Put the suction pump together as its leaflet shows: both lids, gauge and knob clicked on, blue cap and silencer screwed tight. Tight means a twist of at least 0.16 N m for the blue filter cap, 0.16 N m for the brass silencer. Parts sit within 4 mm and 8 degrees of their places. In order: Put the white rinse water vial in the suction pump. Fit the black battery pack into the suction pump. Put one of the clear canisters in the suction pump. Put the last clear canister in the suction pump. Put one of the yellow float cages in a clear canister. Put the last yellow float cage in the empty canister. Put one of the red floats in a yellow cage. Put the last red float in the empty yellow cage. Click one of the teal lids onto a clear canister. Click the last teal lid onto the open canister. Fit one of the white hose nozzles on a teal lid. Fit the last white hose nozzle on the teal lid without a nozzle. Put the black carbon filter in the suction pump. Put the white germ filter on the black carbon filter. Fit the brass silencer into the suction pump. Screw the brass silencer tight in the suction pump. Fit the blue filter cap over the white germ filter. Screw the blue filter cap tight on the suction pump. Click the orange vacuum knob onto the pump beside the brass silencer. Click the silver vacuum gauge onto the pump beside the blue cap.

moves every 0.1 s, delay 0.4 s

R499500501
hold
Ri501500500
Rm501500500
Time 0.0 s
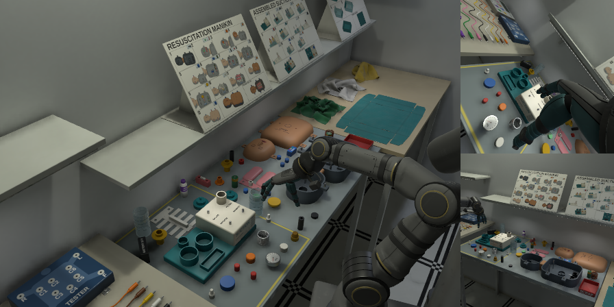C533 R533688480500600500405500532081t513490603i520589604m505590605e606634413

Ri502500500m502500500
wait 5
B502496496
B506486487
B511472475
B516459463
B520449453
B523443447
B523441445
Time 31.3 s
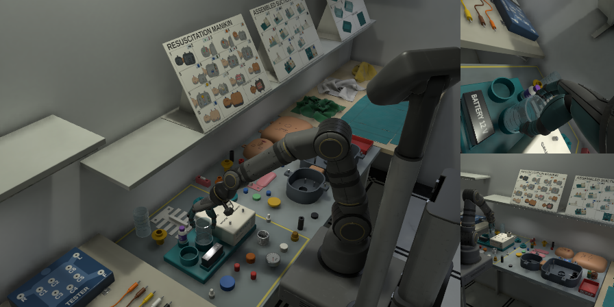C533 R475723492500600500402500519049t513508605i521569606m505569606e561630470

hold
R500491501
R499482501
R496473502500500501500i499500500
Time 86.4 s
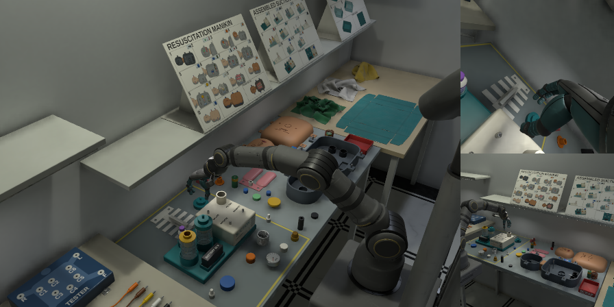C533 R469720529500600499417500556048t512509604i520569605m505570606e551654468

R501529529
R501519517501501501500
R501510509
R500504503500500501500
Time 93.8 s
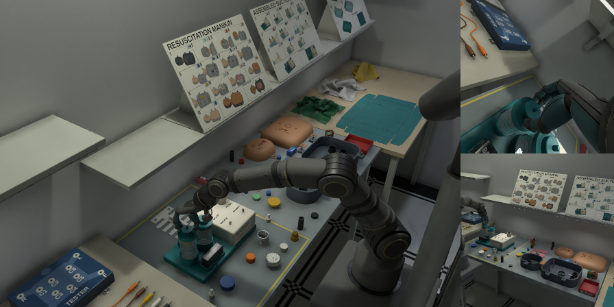C533 R464712477498600498407499535028t512518604i520559605m505558605e560641447

R500501500504500499500t501519495
R500503500
R500505500
R501508501
R501511501
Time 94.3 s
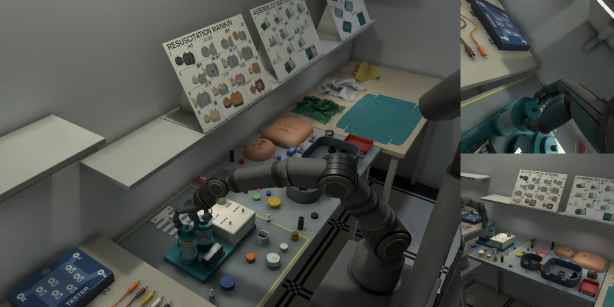C533 R463712477499600500406499535028t511518604i521559605m505558605e560641446

R501513501
R500514501
R500512501
R501514501
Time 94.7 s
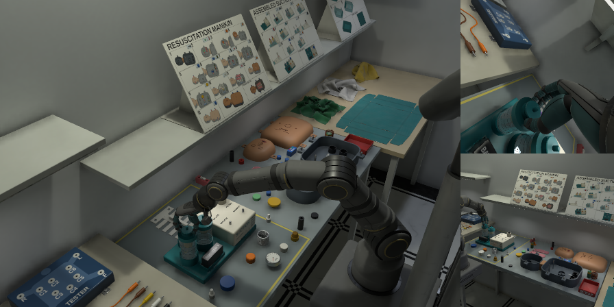C533 R464715477499600502407499535028t511518604i521559605m505558605e559642445

R500514501
Rt503519495i498491498m500491497
R500507501
R501500501
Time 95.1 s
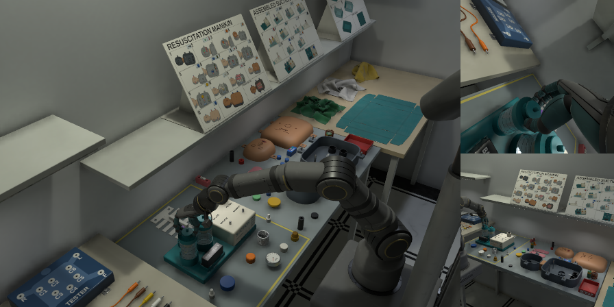C533 R463716477498600502407498535028t511518604i521558605m505558605e558642445

R501496501
R501493501
R501493501
hold
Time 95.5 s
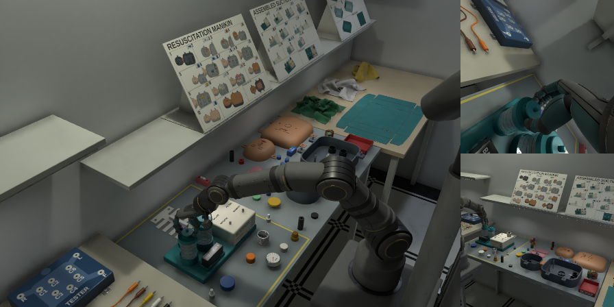C533 R463716477499600502406498535028t511518604i520559605m505558605e558642445

hold
hold
hold
R500501501t501515497i499493498m500493497
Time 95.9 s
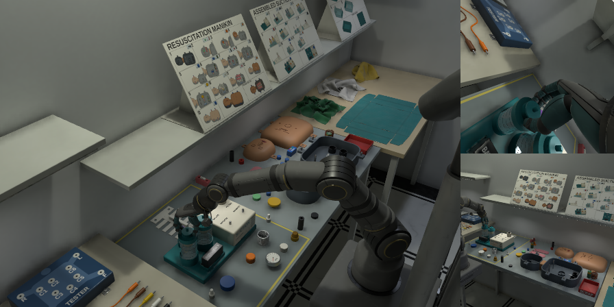C533 R464715477499600502407499535028t512517604i520559605m505558605e559642445

R500502501t500505499i500498499m500498499
Rt500499500i500501500m500501500
Rt500499500i500501500m500501500
Rt500498500i500502500m500502500
Rt500498500i500502500m500502500
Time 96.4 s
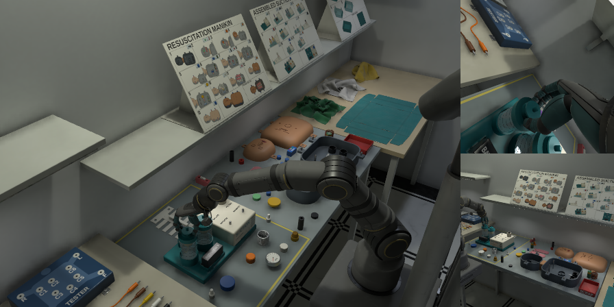C533 R463715477499600502407499535029t511517604i520559605m505558605e559642445

Rt500495500i500506500m500507500
Rt501493500i500508500m500509500
Rt501496500
hold
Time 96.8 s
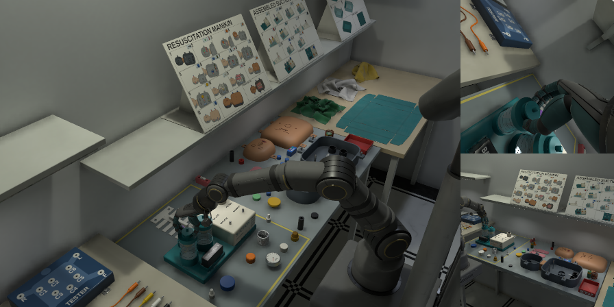C533 R463715477499600502407499535035t511514604i520562605m505561605e559642445

Rm501501500
R501495501
R501487501
R502478502t501506501i499495500m500495500
